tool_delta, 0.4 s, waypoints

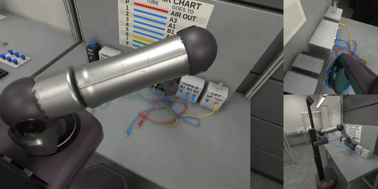R 186 653 610, -11 87 48, 79 37 -49, 0, tips 15 36 105, 18 57 108, 7 44 64, -10 42 57, -22 42 51. Base. Camera 1584, 5 76 65, 100 -7 0

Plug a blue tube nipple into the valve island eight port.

R497497498500500499516t503488502i499513500m499499510r500499508l501497508 B500500501
